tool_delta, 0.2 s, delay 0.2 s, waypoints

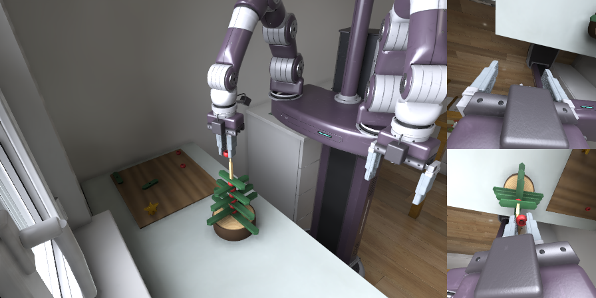R -17 447 720, -1 100 0, -83 0 55, 22. L 343 409 485, 0 100 0, -58 0 82, 94. Base. Camera 1529, -3 52 85, 100 6 0

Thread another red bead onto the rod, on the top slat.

R499491514500500500491 L500501500500500500500 B500500500
